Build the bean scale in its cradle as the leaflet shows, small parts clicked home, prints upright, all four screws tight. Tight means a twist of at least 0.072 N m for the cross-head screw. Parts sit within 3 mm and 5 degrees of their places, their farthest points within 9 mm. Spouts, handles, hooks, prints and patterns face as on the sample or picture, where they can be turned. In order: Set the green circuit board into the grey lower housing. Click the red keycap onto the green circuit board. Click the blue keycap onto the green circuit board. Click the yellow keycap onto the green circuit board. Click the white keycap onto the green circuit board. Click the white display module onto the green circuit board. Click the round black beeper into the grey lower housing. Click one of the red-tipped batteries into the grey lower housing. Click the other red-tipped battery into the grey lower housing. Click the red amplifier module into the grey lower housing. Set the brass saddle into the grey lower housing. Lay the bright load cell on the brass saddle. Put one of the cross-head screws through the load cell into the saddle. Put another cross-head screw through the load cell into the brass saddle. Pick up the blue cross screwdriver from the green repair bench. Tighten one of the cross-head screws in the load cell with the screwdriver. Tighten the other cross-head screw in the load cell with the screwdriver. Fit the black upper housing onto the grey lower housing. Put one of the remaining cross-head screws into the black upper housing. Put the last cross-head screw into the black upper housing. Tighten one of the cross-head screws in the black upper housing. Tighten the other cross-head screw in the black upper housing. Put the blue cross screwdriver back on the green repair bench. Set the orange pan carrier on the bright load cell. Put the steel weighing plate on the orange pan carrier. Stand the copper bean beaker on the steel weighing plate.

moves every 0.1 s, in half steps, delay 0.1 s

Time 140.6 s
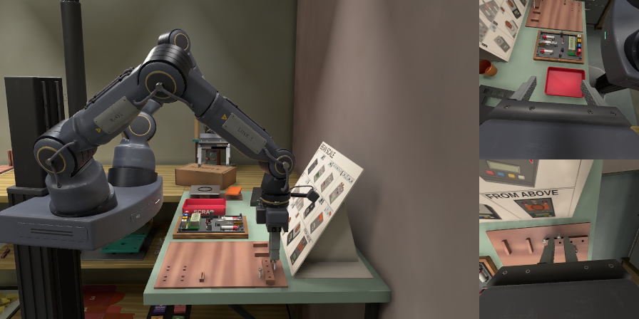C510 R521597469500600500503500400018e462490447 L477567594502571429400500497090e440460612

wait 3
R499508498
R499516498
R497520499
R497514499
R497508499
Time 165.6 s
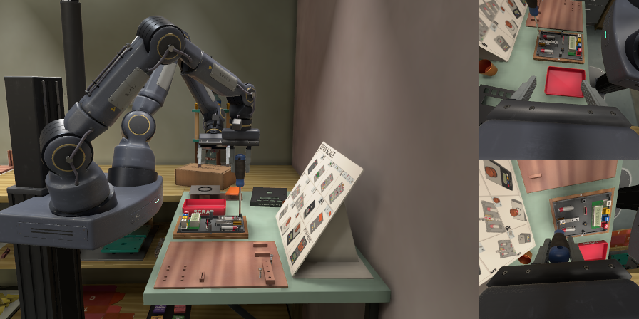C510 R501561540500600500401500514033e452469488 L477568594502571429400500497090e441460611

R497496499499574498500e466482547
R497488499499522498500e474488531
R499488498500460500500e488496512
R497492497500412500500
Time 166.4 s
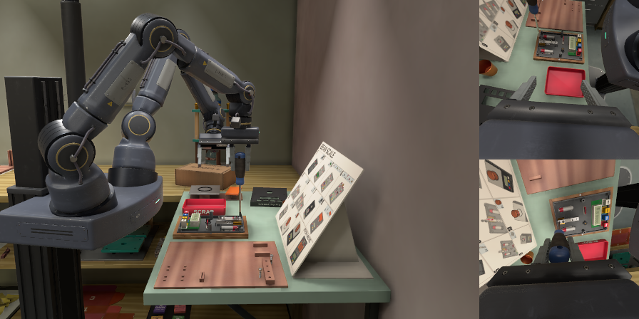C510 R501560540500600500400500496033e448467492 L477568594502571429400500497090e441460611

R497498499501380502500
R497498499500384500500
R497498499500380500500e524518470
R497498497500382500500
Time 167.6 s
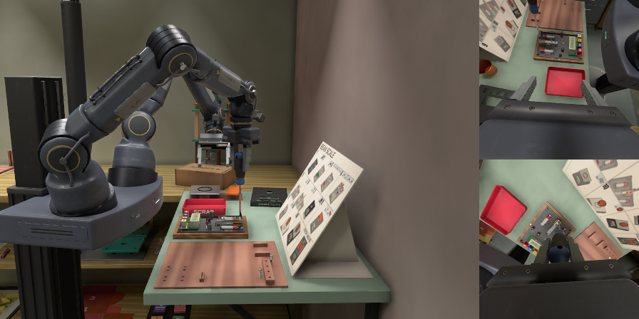C510 R501559540500600499582500443033e461477477 L477568594502571429400500497090e441460611

R497500499500384500500
R497498499500380500500
R497498497500382500500e521528482
R499498498500384500500
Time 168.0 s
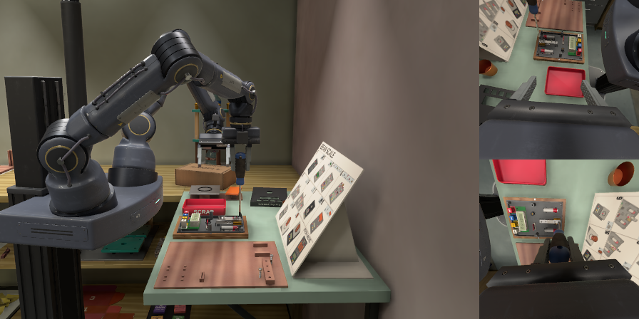C510 R501560540500600499597500525033e464482474 L477568594502571429400500497090e441460611

R498500496500382500500
R497498499500380500500
R497498499500380500500e516530487
R497498499500382500500
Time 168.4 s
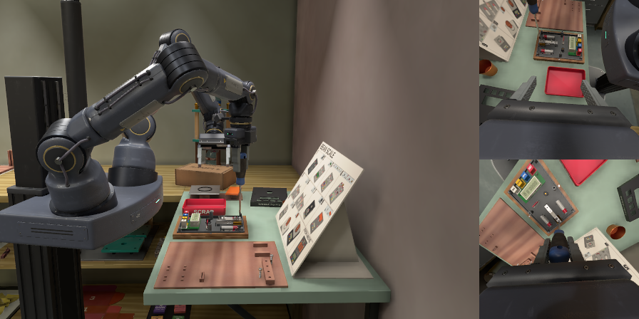C510 R501560540500600499547501588033e467487470 L477568594502571429400500497090e441460611

R497498499500384500500
R497498499500384500500
R497498499500382500500e520542485
R497500499500390500500
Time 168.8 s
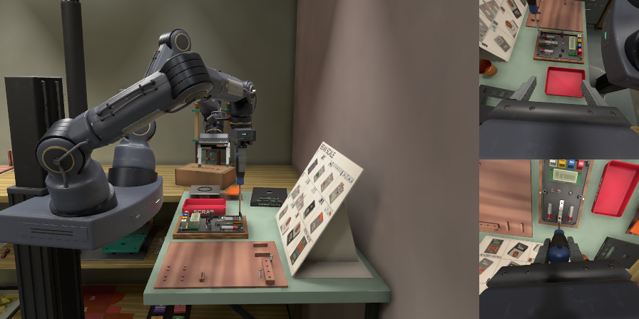C510 R501559540501600499466501594033e470492468 L477568594502571429400500497090e441460611

R498504496501426502500
R497506499
R497508499502494499500
R497508499
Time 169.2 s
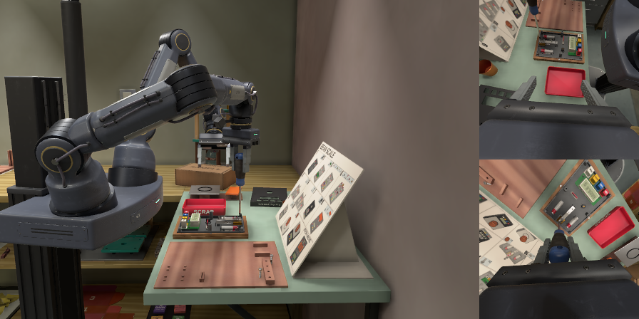C510 R501560540500600500423500564033e473498467 L477568594502571429400500497090e441460611

R497504497500500500500
R499504498
hold
hold
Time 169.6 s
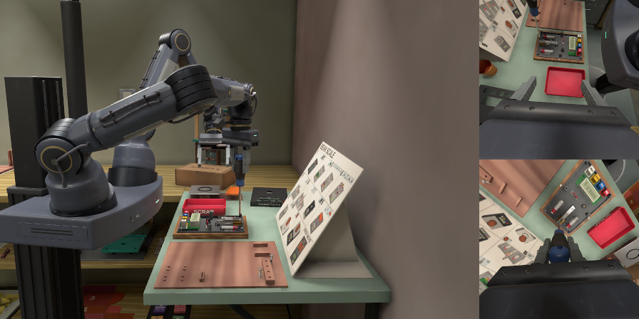C510 R501561540500600500423500563033e473498467 L477568594502571429400500497090e441460611

R497504497500548500500
R497504497500594500500e493484505
R497504497500618500500
R497504499500618500500
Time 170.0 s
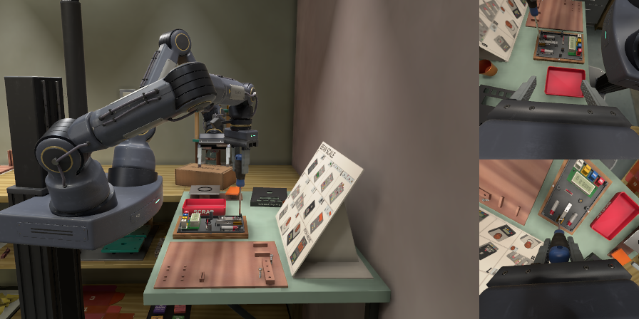C510 R501561540500600500446500584033e472496467 L477568594502571429400500497090e441460611

R497504499500618500500e491480510
R497504499500620500500
R497504499500620500500
R497504499500620500500
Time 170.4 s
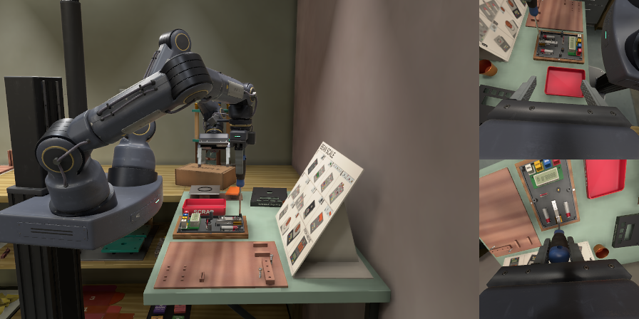C510 R501561540501600500515500599033e470491469 L477568594502571429400500497090e441460611

R497504499500620500500e488480512
R497504499502622499500
R497504499502622499500
R497504499502618499500
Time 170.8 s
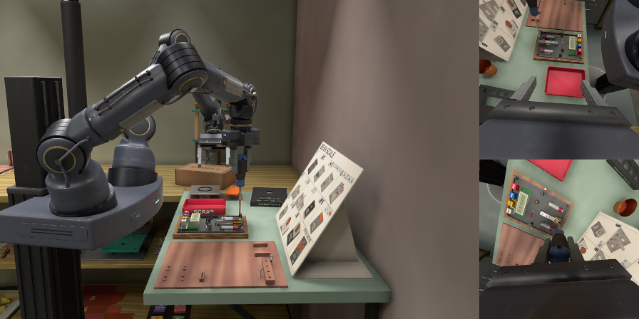C510 R501561540500600499589500545033e467486472 L477568594502571429400500497090e441460611

R497504499500622500500e487480515
R497504499500620500500
R497504499502618499500
R497504499502618499500
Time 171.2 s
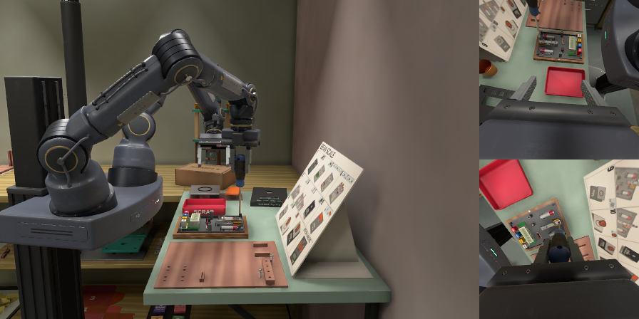C510 R501561540499600499596500474033e464481475 L477568594502571429400500497090e441460611

R498504501499622498500e485480520
R498504501499620498500
R497504499501620497500
R497504499501620497500
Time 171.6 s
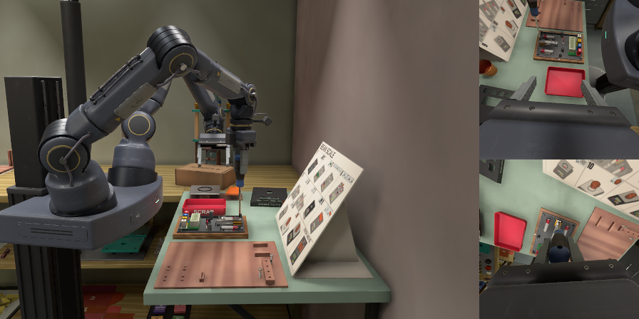C510 R501561540499600499536500407033e460477479 L477568594502571429400500497090e441460611

R497504499501620497500
R499504498502620499500
R499504498502618499500e483486521
R497504499499622498500
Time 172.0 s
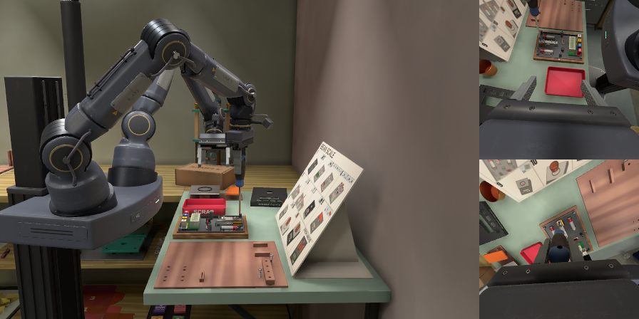C510 R500561540499600500456500410033e455472483 L477568594502571429400500497090e441460611

R497504499499620498500
R497504499499622498500
R499504498500622500500
R499504498500620500500e482490529
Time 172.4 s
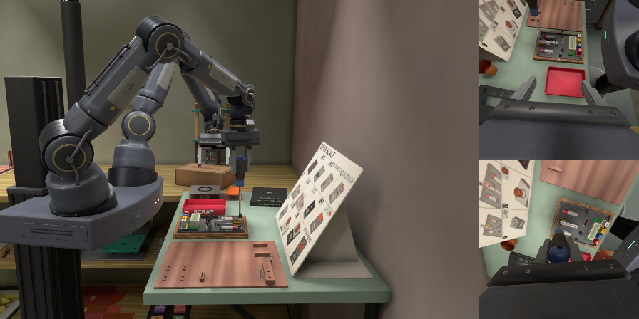C510 R501561540500600500404500473033e451469489 L477568594502571429400500497090e441460611

R497504497499620498500
R497504497499614498500e473488542
R497496499499574498500e474490540
R497488499500524500500e479494527
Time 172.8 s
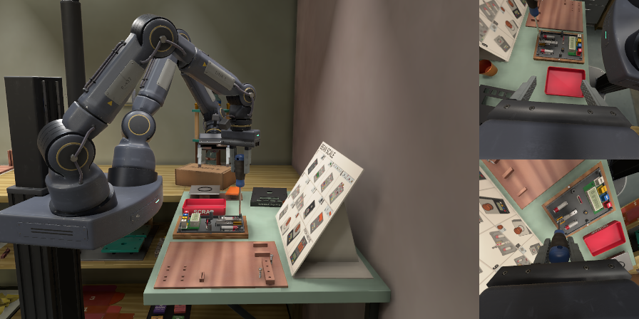C510 R501561540500600501415500552033e446466495 L477568594502571429400500497090e441460611

R497488499500462500500e493498505
R497492497500412500500
R498496496500388500500
R499498498500382500500
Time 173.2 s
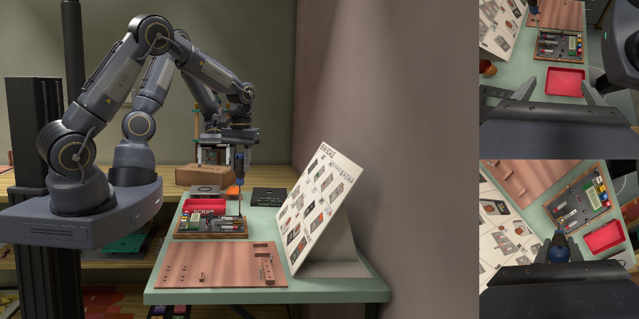C510 R500560540500600500407500537033e445465497 L477568594502571429400500497090e441460611

R497498499502384499500
R497498499502382499500
R497498499500382500500
R497498499500380500500
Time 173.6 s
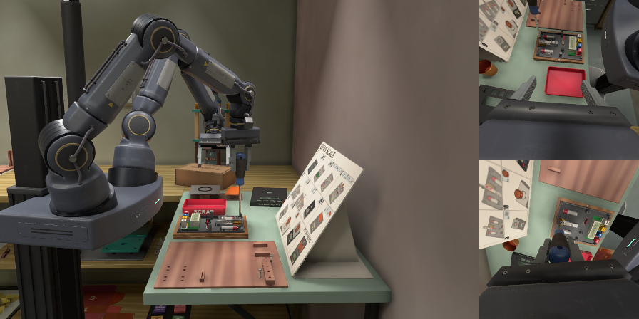C510 R501560540500600501410500457033e449467491 L477568594502571429400500497090e441460611

R497498499500382500500e527518471
R498498496500384500500
R499498498500382500500
R497500499500382500500
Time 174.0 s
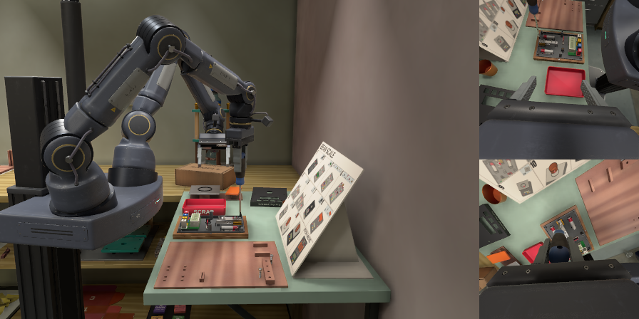C510 R501560540500600500473500404033e453470485 L477568594502571429400500497090e441460611

R497500499500384500500
R497498497500382500500
R497498499500380500500
R497498499500382500500e523524477
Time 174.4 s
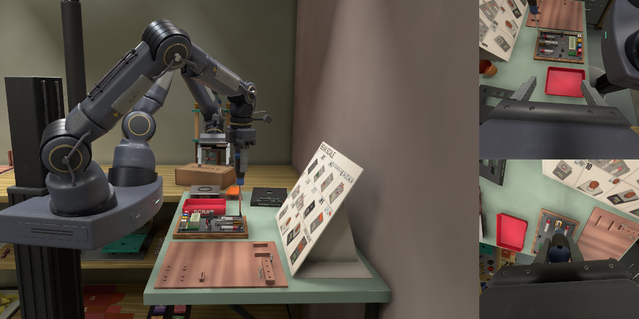C510 R501560540499600500553500415033e457474480 L477568594502571429400500497090e441460611

R497498499500384500500
R498498496500384500500
R497500499500382500500
R497500499500382500500
